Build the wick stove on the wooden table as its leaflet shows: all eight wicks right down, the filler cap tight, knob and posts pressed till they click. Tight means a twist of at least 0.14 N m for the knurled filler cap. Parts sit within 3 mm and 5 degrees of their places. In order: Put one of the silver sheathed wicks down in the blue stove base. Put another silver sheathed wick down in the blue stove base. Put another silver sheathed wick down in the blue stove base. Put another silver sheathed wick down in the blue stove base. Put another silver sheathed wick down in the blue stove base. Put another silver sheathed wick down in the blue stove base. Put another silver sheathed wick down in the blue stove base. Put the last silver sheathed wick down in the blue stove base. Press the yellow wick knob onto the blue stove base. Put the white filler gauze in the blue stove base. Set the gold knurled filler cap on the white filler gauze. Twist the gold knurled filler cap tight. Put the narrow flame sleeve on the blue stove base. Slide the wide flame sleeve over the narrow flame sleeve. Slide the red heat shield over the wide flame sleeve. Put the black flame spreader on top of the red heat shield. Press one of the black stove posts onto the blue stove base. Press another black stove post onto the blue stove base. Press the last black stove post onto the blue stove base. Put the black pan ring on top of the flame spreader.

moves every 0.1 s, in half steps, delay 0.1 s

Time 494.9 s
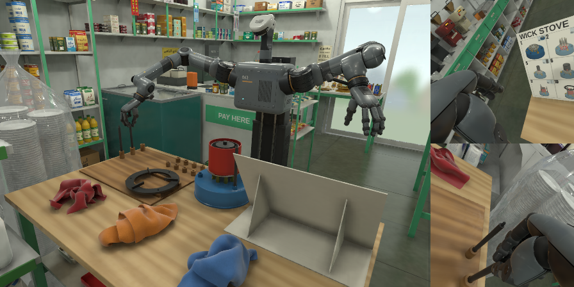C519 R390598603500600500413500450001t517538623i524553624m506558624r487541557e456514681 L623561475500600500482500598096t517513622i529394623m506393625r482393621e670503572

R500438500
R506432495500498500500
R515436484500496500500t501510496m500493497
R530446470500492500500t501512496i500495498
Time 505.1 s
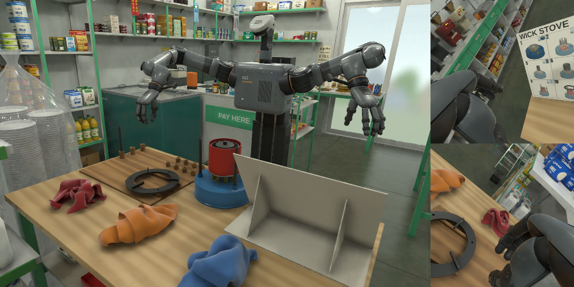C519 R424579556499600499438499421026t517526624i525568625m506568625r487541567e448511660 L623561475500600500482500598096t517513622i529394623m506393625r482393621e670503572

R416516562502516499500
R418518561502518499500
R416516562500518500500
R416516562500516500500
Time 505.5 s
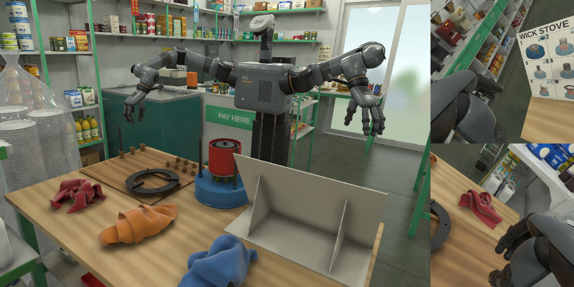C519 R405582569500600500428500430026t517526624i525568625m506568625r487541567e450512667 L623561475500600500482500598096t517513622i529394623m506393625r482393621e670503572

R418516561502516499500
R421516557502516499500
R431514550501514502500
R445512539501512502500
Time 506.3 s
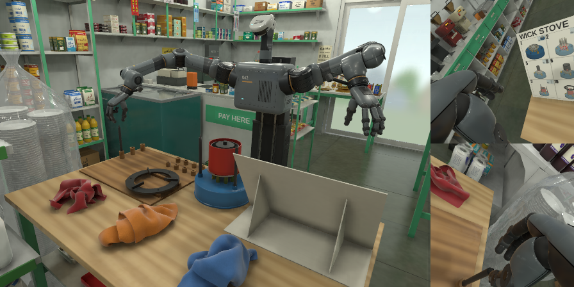C519 R379587588501600501417501444026t517526624i525568625m506568625r487541567e450515670 L623561475500600500482500598096t517513622i529394623m506393625r482393621e670503572

hold
hold
R501518502500502500500t500504500i500495500m500496500
R501536502498504501500t500506500i499494500m500495500
R501544502i499494500m500494500
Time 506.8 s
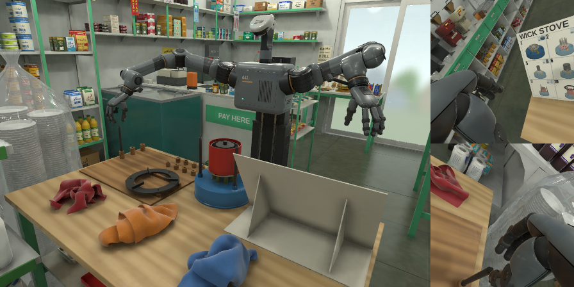C519 R379589589500600501417501444024t517526624i525567625m506567625r487541567e450516669 L623561475500600500482500598096t517513622i529394623m506393625r482393621e670503572

R500544500t500505500i499494500m500494500
R500532500t500505500i499494500m500494500e497498488
R502518499t500505500i499493500m500494500e498496492
Rt500505500i499493500m500494500
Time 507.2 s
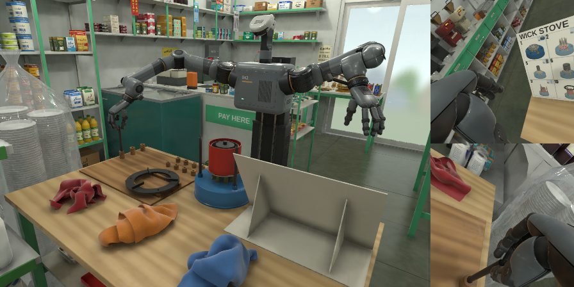C519 R379598589500600500416501445010t517533624i525559625m506560625r487541567e449517667 L623561475500600500482500598096t517513622i529394623m506393625r482393621e670503572

R501502502i499494499m500494499
Rt501507498i500496498m500497498
Rt502514495i500495497m500496497r500500497
Rt502520493i499493497m500493496
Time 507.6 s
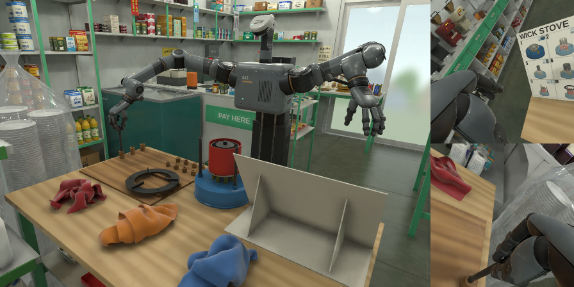C519 R380598589500600500416500445004t517534625i524554625m506556625r487541567e448517667 L623561475500600500482500598096t517513622i529394623m506393625r482393621e670503572

Rt501515494i499493497m500493496r500500497
R500496500t501511496i500494498m500494497r500500497
R500482500r500500497
R500464500r500500497
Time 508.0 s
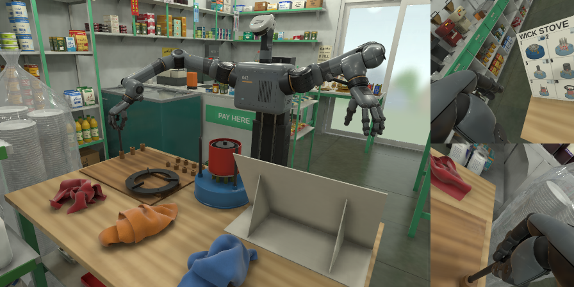C519 R379599589500600500416500445002t517537623i524555625m506556624r487541563e448517667 L623561475500600500482500598096t517513622i529394623m506393625r482393621e670503572

R500446500r500500497
R504432498
R515434495t502514495i499493497m500493497r500501497
R529442486t502515494
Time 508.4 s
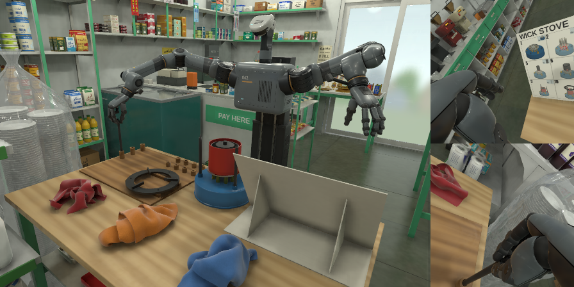C519 R380588589500600500416500445002t517537623i524555625m506556625r487541559e450515670 L623561475500600500482500598096t517513622i529394623m506393625r482393621e670503572

R551454476501500502500t502516494i499492497m500492496
R571462468r500501499
R584470462
R591478459500500500500
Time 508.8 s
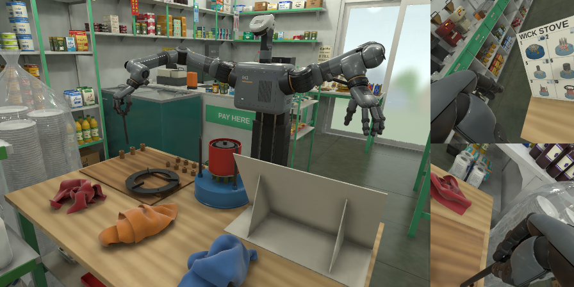C519 R390577584499600500416499445001t517537623i524555625m506556625r487542557e453512674 L623561475500600500482500598096t517513622i529394623m506393625r482393621e670503572

R593486458
R593492458500500500500
R593496458500500500500
R595496457500500500500
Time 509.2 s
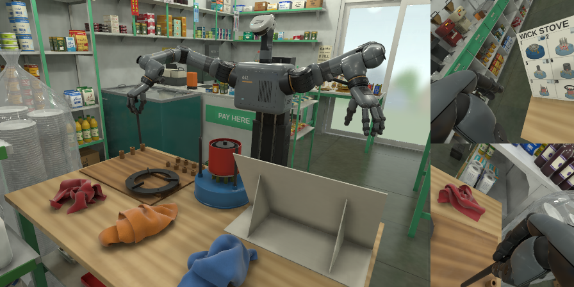C519 R411574575498600500416498445001t517537623i524554625m506556624r486542557e453511673 L623561475500600500482500598096t517513622i529394623m506393625r482393621e670503572

R595494457
R595494457500500500500e490484460
R595494457
R593494458499500503500
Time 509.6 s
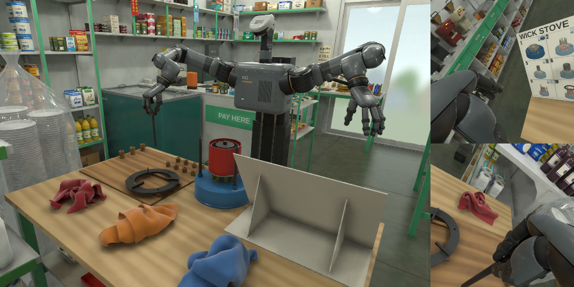C519 R432573565498600499416498446001t517537623i524554625m506556624r486542557e451509667 L623561475500600500482500598096t517513622i529394623m506393625r482393621e670503572

R596498459
R595496457
R595496457
R593496458
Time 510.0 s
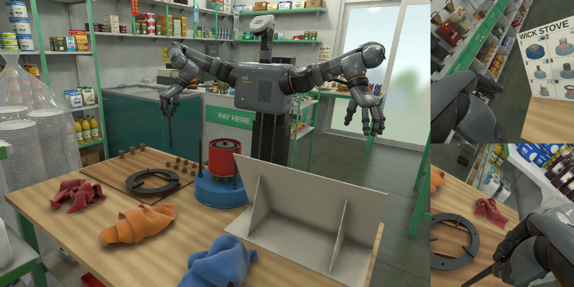C519 R453572556497600499416497446001t517537623i524554625m506556624r486542557e448506653 L623561475500600500482500598096t517513622i529394623m506393625r482393621e670503572

R595496457500500500500e506480411
R594496460e515478409
R594496460
R595494457498500501500
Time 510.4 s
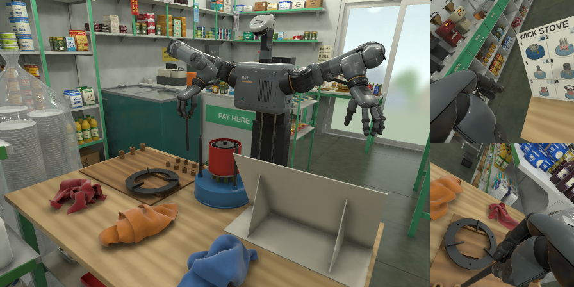C519 R473571547497600499416496446001t517537623i524554625m506556624r486542557e450502634 L623561475500600500482500598096t517513622i529394623m506393625r482393621e670503572

R595494457
R593496458
R594496460
R594496460498500501500
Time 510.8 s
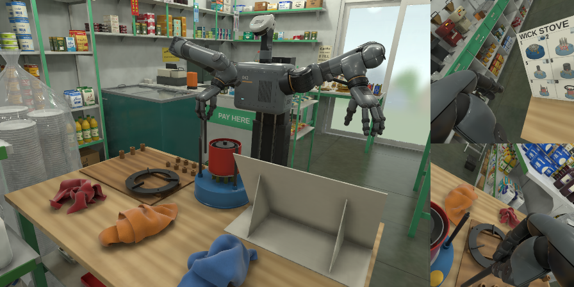C519 R494570537496600498416495446001t517537623i524554625m506556624r486542557e457500613 L623561475500600500482500598096t517513622i529394623m506393625r482393621e670503572

R593494458
R589496460
R579496467500500500500
R565496474
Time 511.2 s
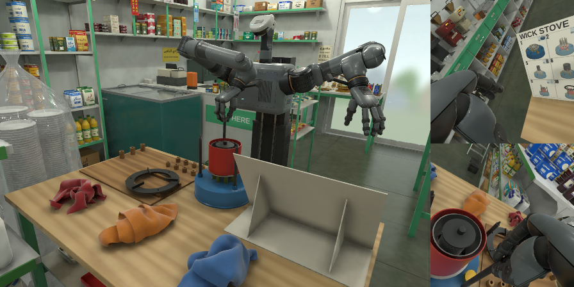C519 R515569528495600498416495446001t517537623i524554625m506556624r486542557e471500595 L623561475500600500482500598096t517513622i529394623m506393625r482393621e670503572

R546498480
R531498485
R514498493
R504500498
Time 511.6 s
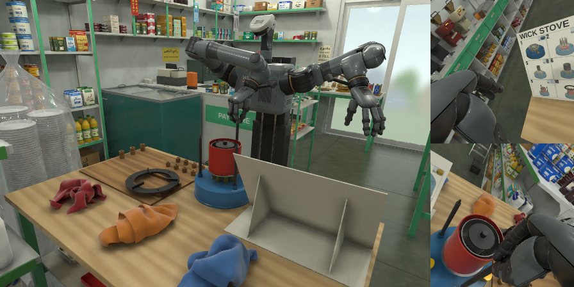C519 R526569523495600498416494446001t517537623i524554625m506556624r486542557e480501588 L623561475500600500482500598096t517513622i529394623m506393625r482393621e670503572

hold
hold
hold
hold
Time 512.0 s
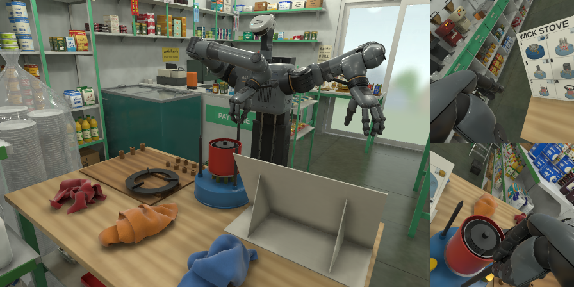C519 R526569522495600498416494446001t517537623i524554625m506556624r486542557e480501587 L623561475500600500482500598096t517513622i529394623m506393625r482393621e670503572

hold
R499500503
hold
hold
hold
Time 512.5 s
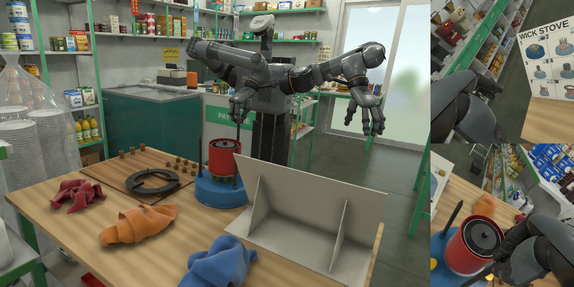C519 R526569523495600497416495446001t517537623i524554625m506556624r486542557e480501587 L623561475500600500482500598096t517513622i529394623m506393625r482393621e670503572

R501522502499500503500
R504546503
R504546503
R501534502
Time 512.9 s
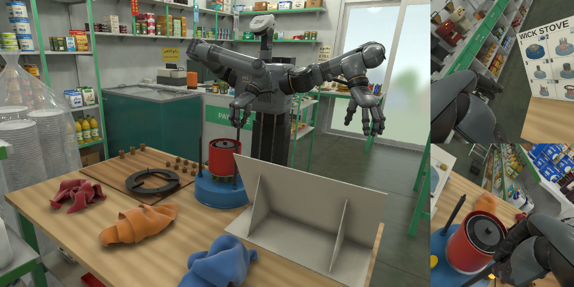C519 R527575523494600497416493446001t517537623i524554625m506556624r486542557e481503586 L623561475500600500482500598096t517513622i529394623m506393625r482393621e670503572

R498520501
R500510500
R501508502
R501510502
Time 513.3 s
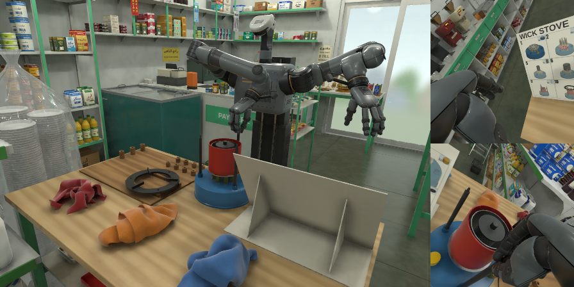C519 R527579523494600497416493446001t517537623i524554625m506556624r486542557e481505585 L623561475500600500482500598096t517513622i529394623m506393625r482393621e670503572

hold
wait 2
R500500500t502518493i499490496m500490494
R500504500t503527488i499486494m500485492
R500508500t503529486i499485493
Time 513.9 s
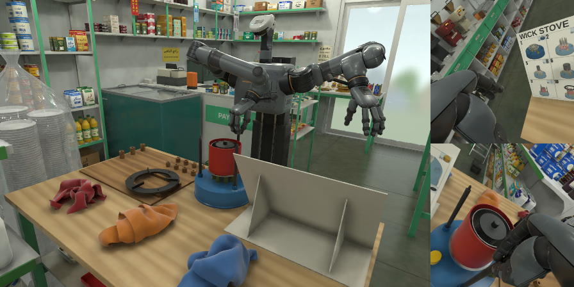C519 R527581523494600497416493446001t517537623i524554625m506556624r486542557e481506584 L623561475500600500482500598096t517513622i529394623m506393625r482393621e670503572

R500510500
R500512500m500484491
R498512501
R498510501
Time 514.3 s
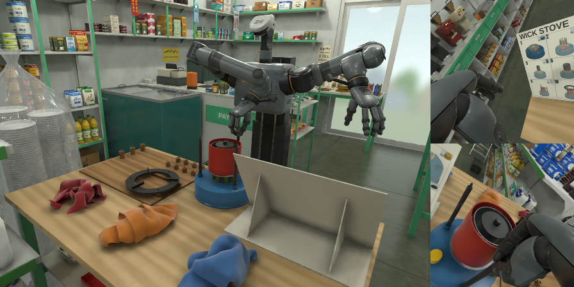C519 R527583523494600497416493446000t516538623i524553624m506556624r486542557e482507584 L623561475500600500482500598096t517513622i529394623m506393625r482393621e670503572

R501510502499500498500
R501514502
R500518500
R500522500
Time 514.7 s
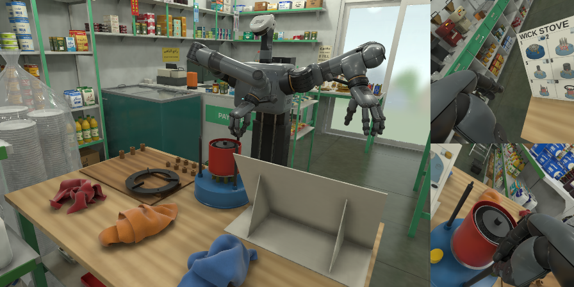C519 R527584523494600496416493446000t516539622i524552624m506557624r486542557e481508584 L623561475500600500482500598096t517513622i529394623m506393625r482393621e670503572

R500526500
R498502496500500500500t505528486i499486494m500484492
R499500498502500499500
hold
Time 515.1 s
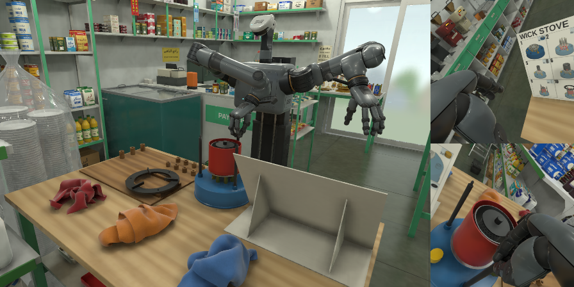C519 R527584524493600496416492446000t515539622i524552623m506558624r486542557e482508584 L623561476500600500482500598096t517513622i529394623m506393625r482393621e670503572

hold
hold
hold
R499500498
hold
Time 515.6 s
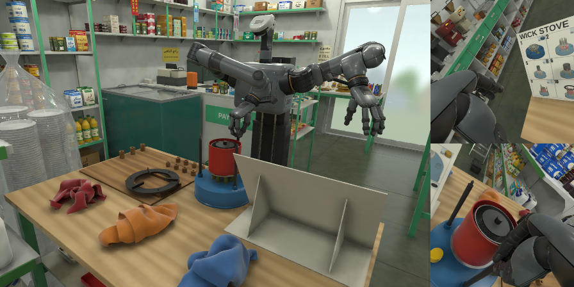C519 R527584523494600497416493447000t515539622i524551623m506558624r486542557e482508584 L623561475500600500482500598096t517513622i529394623m506393625r482393621e670503572

hold
hold
hold
R500500500
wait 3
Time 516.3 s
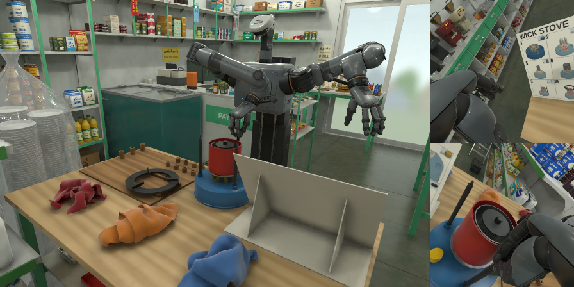C519 R527584524494600497416493447000t515539622i524551624m506558624r486542557e482507584 L623561475500600500482500598096t517513622i529394623m506393625r482393621e670503572

Rt503518493i499492496m500490495
Rt500503499i500499499m500498499
Rt500499500i500501500m500501500
Rt500499500i500501500m500501500
Rt500499500i500502500m500501500
Rt500498500i500503500m500502500
Rt501492500i501511500m500507499r500499503
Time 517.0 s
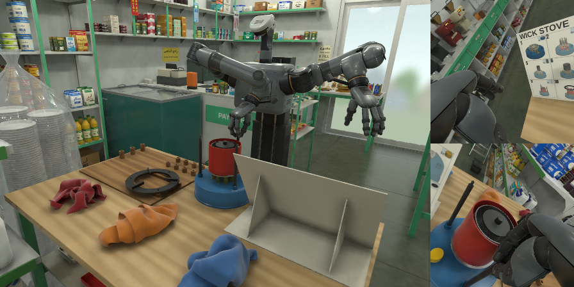C519 R527584523494600497416493447004t515537623i524553624m506561625r486542557e482507584 L623561475500600500482500598096t517513622i529394623m506393625r482393621e670503572

Rt502490500i501515500m500509499r500498506
Rt501493501i501513501m500506500r500498507
Ri500505501m500501500r500499506
R500494500t500499501i500500501r500500504
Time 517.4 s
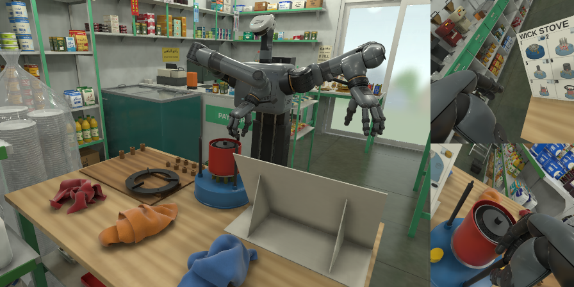C519 R527584523494600497416493447024t516528623i525568624m506569624r487540563e482507584 L623561475500600500482500598096t517513622i529394623m506393625r482393621e670503572

R499478498m500498500r500500503
R497464499
R497454499
R500456500
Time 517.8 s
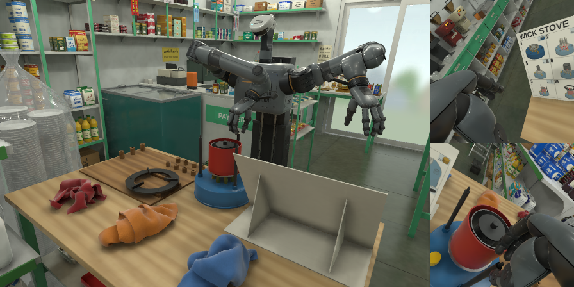C519 R527579523494600497416493447023t516527624i525567625m506567624r487540566e481505585 L623561475500600500482500598096t517513622i529394623m506393625r482393621e670503572

R500474500
hold
hold
hold
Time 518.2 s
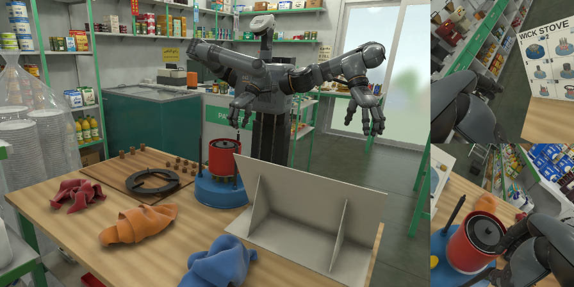C519 R527574523494600497416493447023t516527624i525567625m506567624r487540567e481503586 L623561475500600500482500598096t517513622i529394623m506393625r482393621e670503572

hold
Rt501499500i500501500
Rt500493501i501509502m500504501r500499503
Rt500480502i502520503m500517503r501497518
Rt500468500i503531500m500526503r499519545
Rt501468497i503529497m500529501r496552551
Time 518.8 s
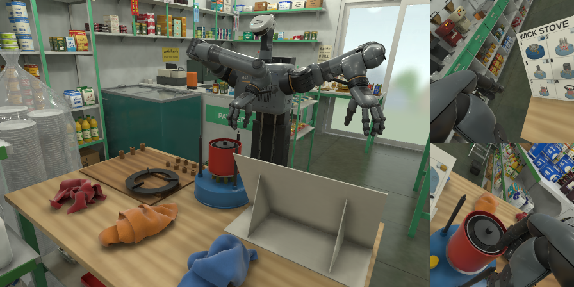C519 R527574523494600497416493447048t516515626i527582628m506577627r487537578e481503586 L623561475500600500482500598096t517513622i529394623m506393625r482393621e670503572

Rt501478496i502519496m500522498r495567533
Rm500515497
Rt500496499
Rr499507499
